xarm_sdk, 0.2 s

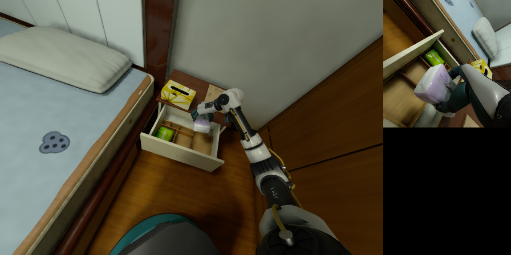R 569 -443 234, 1 -19 -98, 58 80 -15, 64, tips 15 4 125, 24 82 126, 7 84 125, -10 43 56, -22 42 51. Base. Head -33 31. Camera 300 -54 766, 37 -47 -80, -48 -84 26
arm.set_servo_cartesian([568.7, -442.9, 234.1, -171.1, 6.8, 144.9])
arm.set_gripper_position(568)
arm.move_thumb(15.4, 3.9, 124.6)
arm.move_index(23.7, 82.2, 125.6)
arm.move_middle(6.8, 83.9, 125.1)
arm.move_ring(-10.5, 42.7, 55.8)
arm.move_little(-22.1, 41.7, 50.8)
base.move(0.0, 0.0, 0.0)
head.move(-33.4, 31.3)

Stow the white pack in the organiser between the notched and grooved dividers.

arm.set_servo_cartesian([564.2, -406.0, 194.0, -174.1, 5.9, 142.5])
arm.set_gripper_position(437)
arm.move_thumb(15.6, 13.8, 125.4)
arm.move_index(23.5, 77.7, 125.3)
arm.move_middle(6.4, 78.2, 124.2)
arm.move_ring(-10.7, 42.7, 55.7)
arm.move_little(-21.3, 41.0, 51.5)
